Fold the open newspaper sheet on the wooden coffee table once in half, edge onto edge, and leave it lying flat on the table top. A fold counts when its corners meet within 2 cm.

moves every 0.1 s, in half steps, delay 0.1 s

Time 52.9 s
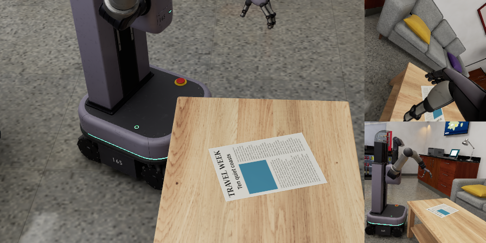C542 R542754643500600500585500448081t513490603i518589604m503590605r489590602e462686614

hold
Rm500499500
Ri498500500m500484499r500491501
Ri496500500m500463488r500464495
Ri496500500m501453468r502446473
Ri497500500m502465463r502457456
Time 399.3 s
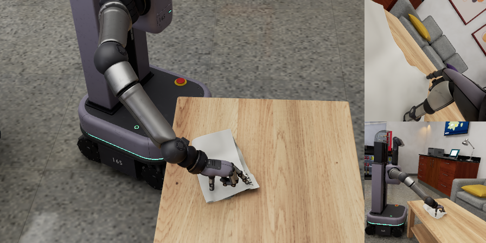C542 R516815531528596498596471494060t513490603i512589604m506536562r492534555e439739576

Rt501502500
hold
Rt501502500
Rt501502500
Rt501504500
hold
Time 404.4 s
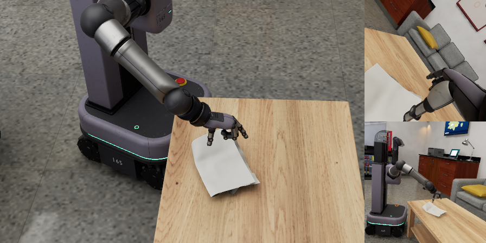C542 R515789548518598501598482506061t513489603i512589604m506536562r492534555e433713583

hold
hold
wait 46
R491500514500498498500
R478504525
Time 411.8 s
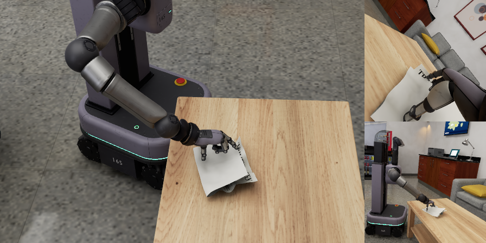C542 R510815562530595504595470511061t513489603i512589604m506536562r492534555e420737578

hold
hold
Rt500502501
hold
hold
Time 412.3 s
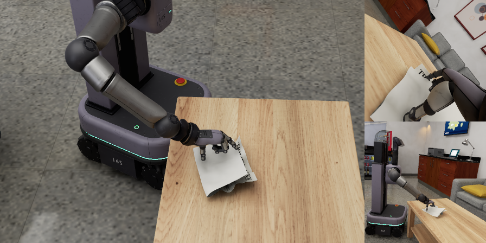C542 R510815562530595504595470511062t513489603i512589604m506536562r492534555e420737578

hold
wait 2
Rt500502500
hold
Rt500503501
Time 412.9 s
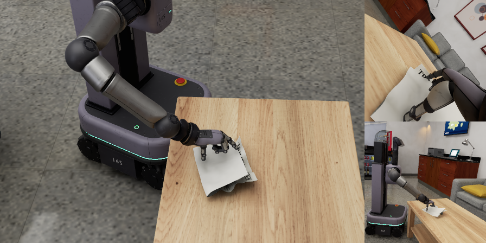C542 R510815562530595504595470511061t513489603i512589604m506536562r492534555e420737578

hold
Rt500503501
hold
hold
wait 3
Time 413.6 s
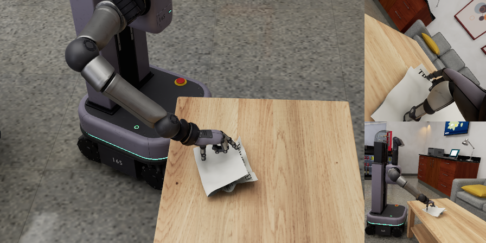C542 R510815562530595504595470511061t513489603i512589604m506536562r492534555e420737578

Rt500503500
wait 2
Rt500503500
Rt501503500
hold
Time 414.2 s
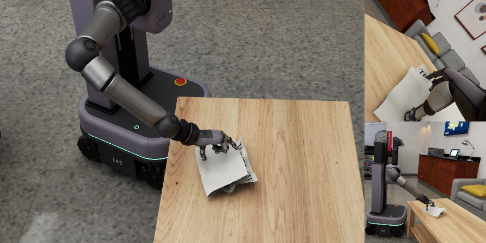C542 R510815562530595504595470511058t513492603i512589604m506536562r492534555e420737578

hold
hold
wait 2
R500490502
R502478502
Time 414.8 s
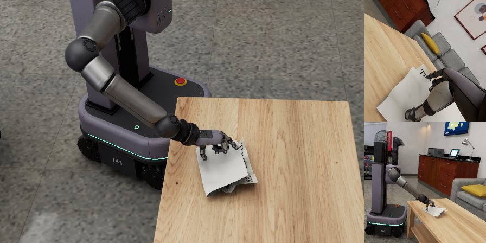C542 R510815562530595504595470511057t513494603i512589604m506536562r492534555e420737578

R506456506
R509438511t500497501
R515424523496500502500t499496500
R520420535492502504500
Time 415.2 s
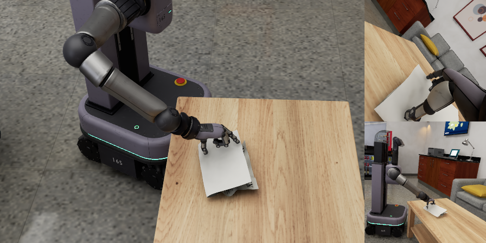C542 R512807564530595504595470511059t513491603i512589604m506536562r492534555e419731580

R523428549483504509500
R523442557475508515500t500499500
R522458565467510520500
R524472572465510522500
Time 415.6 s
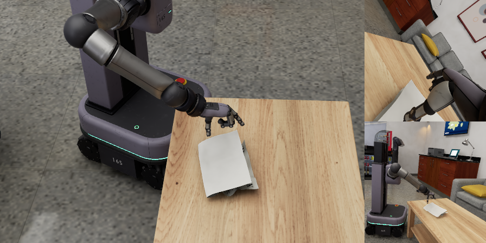C542 R515796572524597491597477511061t512489603i512589604m506536562r492534555e424715584

R528486576463510522500e601398548
R529498578463508520500e617414553
R530508576465508520500e625430558
R528514570469508518500
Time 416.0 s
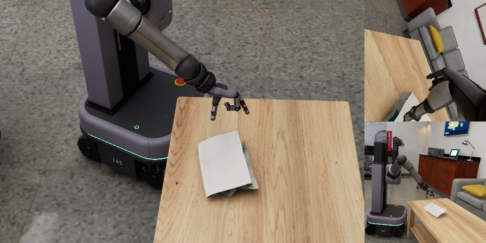C542 R519795583511595470599491509061t513489603i512589604m506536562r492534555e442699592

R525514556475506515500
R518512541481504511500
R511508525
R505504514
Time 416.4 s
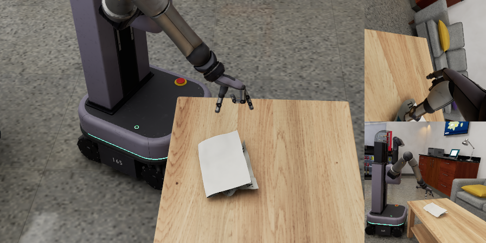C542 R522797590503591459600499507061t513489603i512589604m506536562r492534555e457694600

hold
hold
hold
hold
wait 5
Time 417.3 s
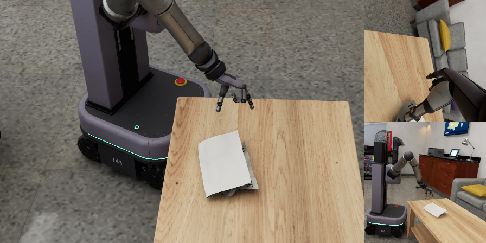C542 R523797591503591458600500507061t513489603i512589604m506536562r492534555e458694601

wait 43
R494500500498500500500t500510502i500489502
R486502495494500502500t500517502i500483502
R478506493492500502500t500515501i500484501
R471508488490498501500t500510500i500489500
R467512488490498501500t500508499i500489500
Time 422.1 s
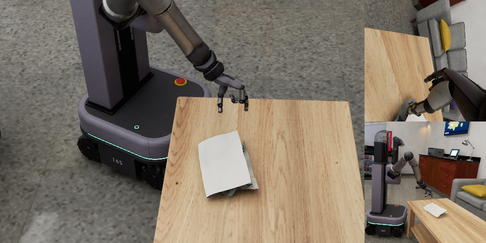C542 R520798590503590456600500507037t513505605i512572605m506536562r492534555e457694600

R463512486488498501500t500511500i500488500
R463514486488498501500t500511500i500495500
R463514486488498501500t500502500i500498500
R463516486488498499500t500503499i501493499r500500499
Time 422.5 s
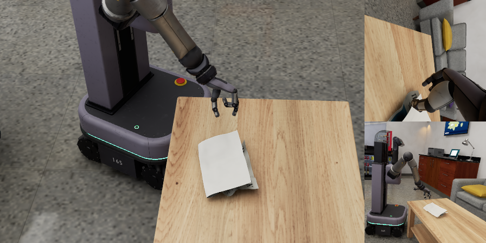C542 R514800587503587450600501508021t513516605i512562606m506536562r492534555e454696597

R463516486490498501500t500502500i500497500r500499500
R463516486490498501500t500503500i500497500
R463516486490498501500t500507499i500494499m500500499r500500499e479518479
R465518486490498501500t500502500i500501500m500500501r500501500
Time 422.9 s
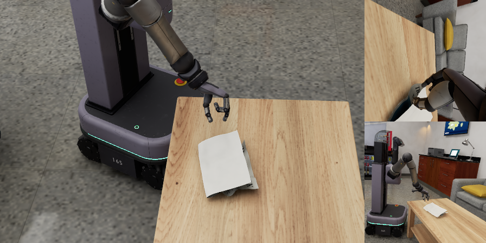C542 R508803584503583445600502509017t513518605i513558605m506536562r492533555e451698594

R465518484490500501500
R465518484490500501500r500500501
R463520486490500499500
R463520486490498499500
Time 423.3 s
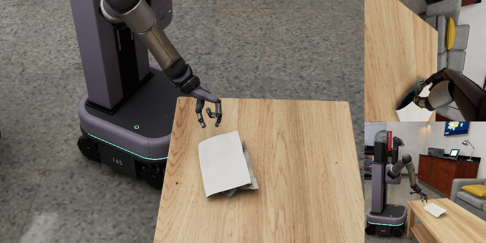C542 R503806582503580440599503510016t513520605i513559605m506536563r492534555e449702591

R465520486492498502500
R471516486492498502500
R475514488
R485516485496500500500
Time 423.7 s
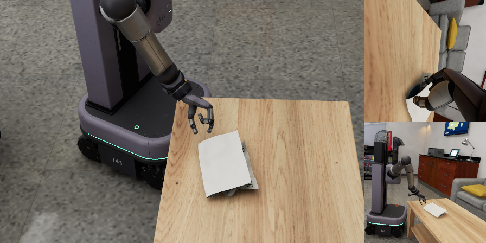C542 R497809579504577437599504511016t513519605i513559605m506536563r492534556e447704588

R493520482
R499522478498500500500
R501524478
R501524478e495526486
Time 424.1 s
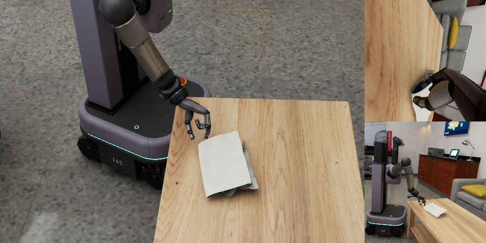C542 R496812576504577436599504511016t513519605i513559605m506536563r492534556e446708586

R501522480e495524486
R503520482e495522488
R503516484
R503514486
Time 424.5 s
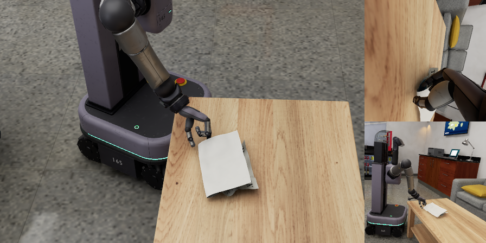C542 R496816572504576436599504511016t513519605i513559605m506536563r492534556e446712584

R501510488
R500508492
R500506496
hold
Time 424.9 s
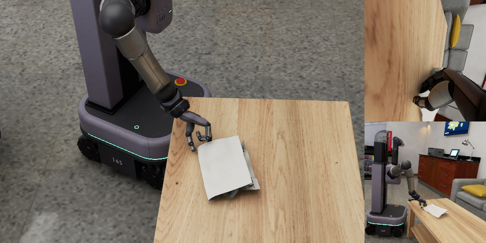C542 R496818570504576436599504511016t513519605i513559605m506536563r492534556e446713583

hold
hold
hold
hold
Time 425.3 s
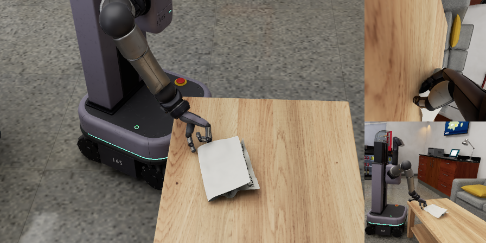C542 R496818570504576436599504511016t513519605i513559605m506536563r492534556e446713583

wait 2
R504500498500494506500t500508500i500494500
R508500498499490510500t500504500i500495500
R512500499497486520500t500507499i501494499m500500499r500500499
R512500501496486526500t501511497i502489497m500500497r500500497
R512500501494488534500t501512497i502489497
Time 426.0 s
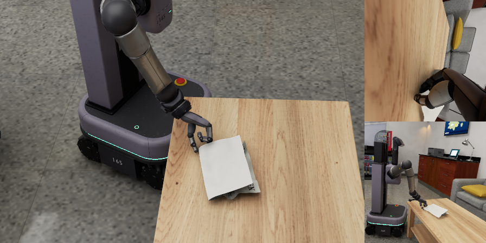C542 R497818570503576435598510516007t513526604i513554605m506536562r492534555e451710586

R512500503494488540500m500500497
R512500503492488542500m500500497r500500498
R510498503490488541500t500501500i500500501r500500498
R510500505490490541500t499498501i499502501m500500497r500500498
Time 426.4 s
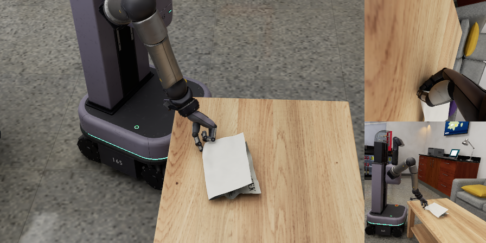C542 R499818570491573432592532522000t514534602i514545603m506536558r492534552e466705595

R508498502490492539500t499499500r500500498
R506500502490496533500t499500500i500501500m500501498r500501498
R504498502492498526500i500501501
R504498502r500501500
